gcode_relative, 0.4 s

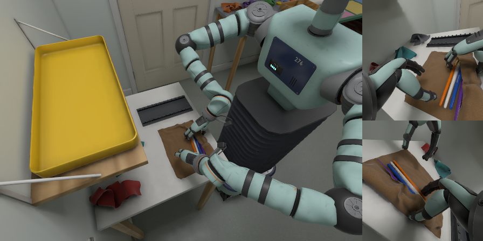R 425 -19 15, 2 0 -100, 100 0 2, 58, tips 13 4 105, 17 74 105, 4 74 105. L 503 75 60, -29 -33 -90, -74 67 0, 58, tips 12 -4 105, 18 -74 106, 3 -74 105. Base. Camera 676 337 709, -26 -53 -80, -91 40 3

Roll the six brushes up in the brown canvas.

T1 G91 G1 X0.0 Y0.0 Z0.0 A0.0 B0.0 C0.0 S56.9
T2 G91 G1 X-18.9 Y9.4 Z1.1 A-0.9 B2.7 C12.7 S57.9
